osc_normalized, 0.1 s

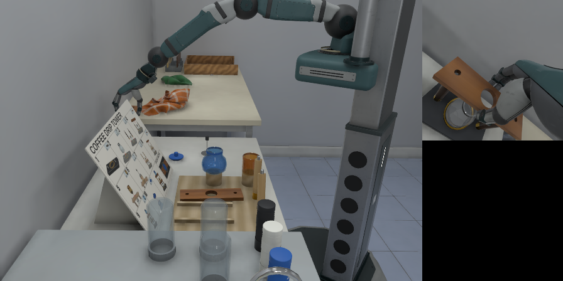R 673 445 175, 0 1 -100, 82 57 1, 53, tips 15 14 124, 24 82 125, 6 82 125. Base. Camera -342 1360 600, 53 -76 -37, -82 -58 2

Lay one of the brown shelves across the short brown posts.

[0.000, 0.000, -0.034, 0.000, 0.000, 0.000, 0.21, 0.000, 0.000, 0.000, 0.000, 0.000, 0.000, 0.000, 0.000, 0.000, 0.000, 0.000, 0.000]
